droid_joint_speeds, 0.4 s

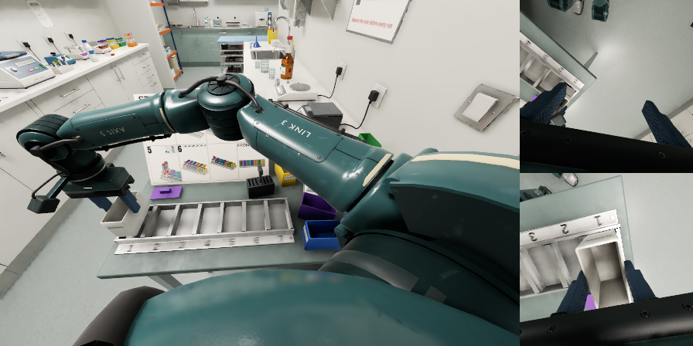R joints 97 -9 -104 58 -76 81 -85, 499 99 99, 1 1 -100, 51 86 1, 49. L joints -24 129 48 119 129 -86 52, 345 233 282, 0 0 -100, 0 100 0, 110. Torso joints 449. Base. Head -34 45. Camera 97 -46 470, 59 -40 -70, -57 -82 0

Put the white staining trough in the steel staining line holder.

[-0.05, 0.00, -0.03, -0.01, -0.03, -0.04, -0.01, 0.61, 0.00, 0.00, 0.00, 0.00, 0.00, 0.00, 0.00, 0.00, 0.000, 0.000, 0.000, 0.000, 0.00, 0.00]
